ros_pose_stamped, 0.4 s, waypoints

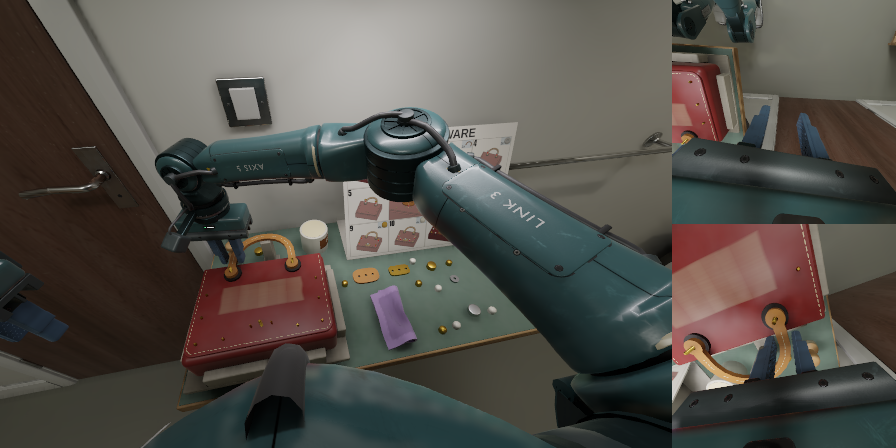R 451 141 103, 0 -1 -100, 10 99 -1, 22. L 306 350 173, 1 1 -100, 16 99 1, 39. Base. Head -10 43. Camera 111 -15 482, 72 -13 -68, -18 -98 0
right_pose: {position: {x: 0.4507, y: 0.1412, z: 0.1034}, orientation: {x: -0.052, y: -0.999, z: 0.004, w: 0.001}}
right_gripper: {position: 0.0224}
left_pose: {position: {x: 0.3063, y: 0.3498, z: 0.1726}, orientation: {x: 0.079, y: 0.997, z: 0.003, w: 0.003}}
left_gripper: {position: 0.0386}
base: {forward: 0.0000, left: 0.0000, turn_left: 0.000}
head: {pan: -0.176, tilt: 0.751}

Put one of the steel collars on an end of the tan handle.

right_pose: {position: {x: 0.4501, y: 0.1322, z: 0.1403}, orientation: {x: -0.053, y: -0.999, z: 0.004, w: 0.001}}
left_pose: {position: {x: 0.3064, y: 0.3501, z: 0.1726}, orientation: {x: 0.079, y: 0.997, z: 0.003, w: 0.003}}
base: {forward: -0.0001, left: -0.0001, turn_left: 0.000}
